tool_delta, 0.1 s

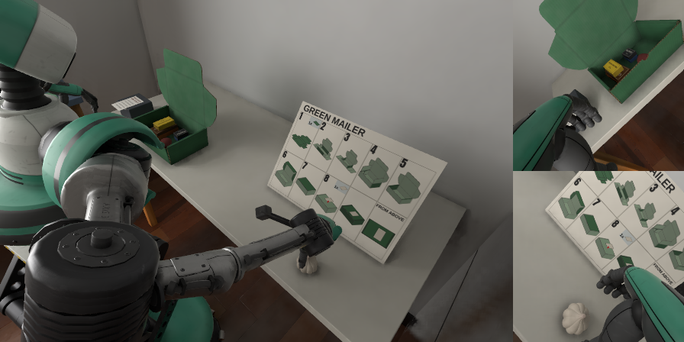R 134 585 387, 1 100 0, 48 -1 88, 81, tips 15 -2 124, 21 95 126, 4 94 126, -13 95 122, -27 96 107. L -639 537 924, 6 100 4, -82 7 -57, 62, tips 15 -8 124, 21 -85 126, 4 -85 125, -13 -86 121, -27 -87 110. Base. Camera 1477, 1 66 75, 100 -1 0

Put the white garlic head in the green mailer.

R506500515t500501500m500499500r500500500l500500500 L500500500t500500500i500500500m500500500r500500500l499497499 B500500500
